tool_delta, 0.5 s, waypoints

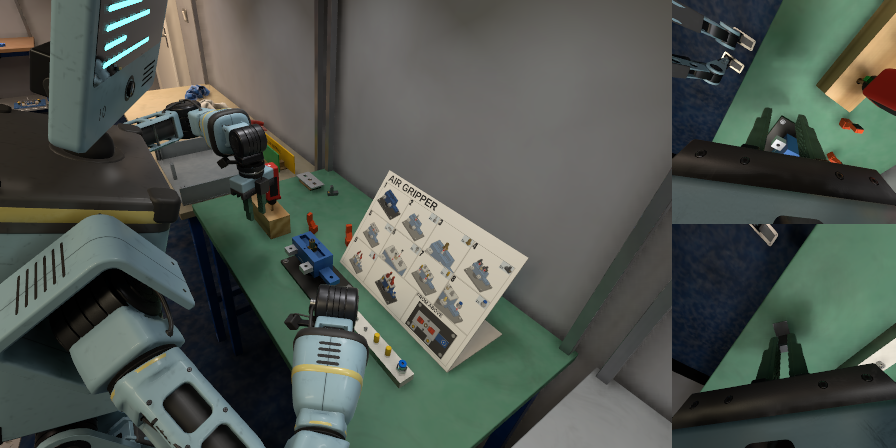R 15 697 436, -1 100 0, 8 0 100, 12. L -200 575 841, 0 100 0, 58 0 81, 34. Base. Camera 1578, 2 58 81, 100 -3 0

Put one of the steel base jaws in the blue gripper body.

R501510460500500500489 L500500500500499500500 B500500500
